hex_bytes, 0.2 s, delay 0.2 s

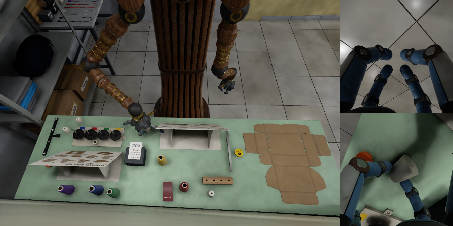R -246 1191 503, 0 100 0, -23 0 -97, 31, tips 0 -26 179, 141 0 162, 0 24 179, -144 0 159. L 487 1550 1059, 0 100 0, -100 0 6, 30, tips 0 24 178, 25 0 179, 0 -25 179, -25 0 179. Base. Camera 1975, -4 89 46, 100 5 0

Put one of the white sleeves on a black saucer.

7518027FA800800800D9C8008008008008008008008008007EB8007EF800800800800800800D87800800800800800800800800800800800800800800800
